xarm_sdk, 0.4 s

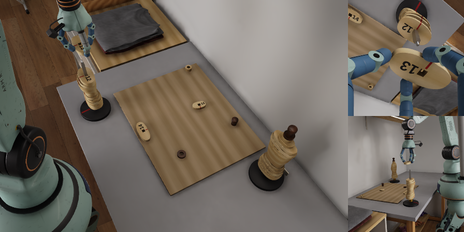R 316 228 324, 2 0 -100, 20 98 1, 46, tips 0 -29 146, 28 16 147, -27 16 147. Base. Camera 3 -503 961, 43 43 -80, 73 -68 2
arm.set_servo_cartesian([316.4, 227.6, 324.0, 179.7, 1.1, 168.6])
arm.set_gripper_position(275)
arm.move_thumb(0.0, -29.0, 146.2)
arm.move_index(27.7, 16.3, 146.8)
arm.move_middle(-27.2, 16.3, 146.8)
base.move(0.0, 0.0, 0.0)

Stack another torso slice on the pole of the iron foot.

arm.set_servo_cartesian([309.9, 224.7, 307.8, 179.4, 1.0, 168.3])
arm.set_gripper_position(185)
arm.move_thumb(0.0, -27.1, 146.0)
arm.move_index(19.0, 14.5, 144.7)
arm.move_middle(-18.8, 14.1, 144.6)
